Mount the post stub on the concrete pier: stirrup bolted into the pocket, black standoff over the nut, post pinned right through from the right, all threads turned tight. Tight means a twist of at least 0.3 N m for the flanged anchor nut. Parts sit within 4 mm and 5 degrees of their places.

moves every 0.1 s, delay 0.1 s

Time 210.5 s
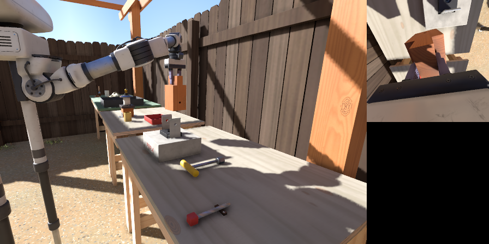C513 R487504515500600500418501442038e457475434

R492491432500505500500
R492493433500505500500
R493496440500505501500
R494500451500504501500e487500455
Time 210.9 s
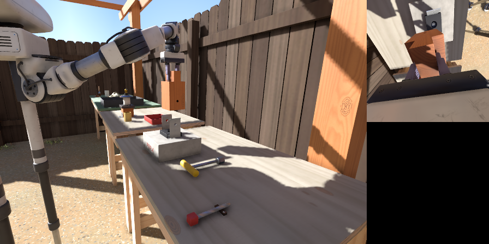C513 R485500486501600501414502448038e456474406

R496506471e488495470
R498510487500501500500e492496484
R500507497e497499495
R500502499
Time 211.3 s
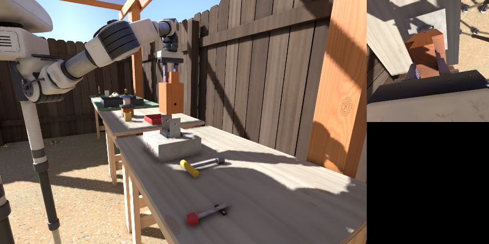C513 R484503472501600501412501452038e452473392

R500498500
hold
R500499500
R499503500
R498509499
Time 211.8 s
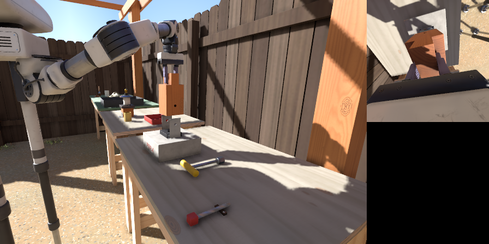C513 R484504472501600501412501452038e452473392

R498516499
R499522499
R499527500
R499528500
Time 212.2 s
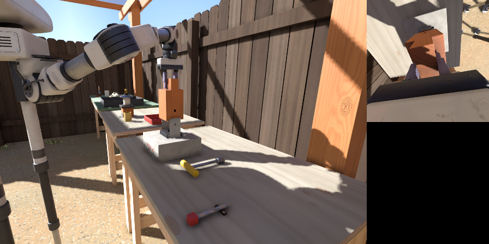C513 R484511472501600501412501452038e453476390

R499524500
R499516500
R500507500
hold
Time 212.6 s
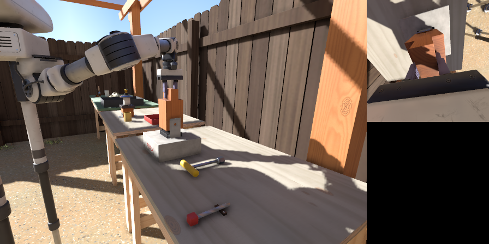C513 R484522472501600501412501452038e454481388

hold
R499497500
hold
hold
hold
R499497500
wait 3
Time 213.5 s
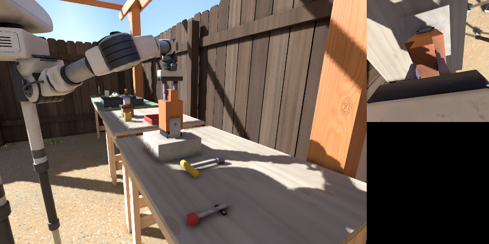C513 R483522472501600501412501452038e454481388

R500500500
R500503500
R500505500
R500505500
R500504500
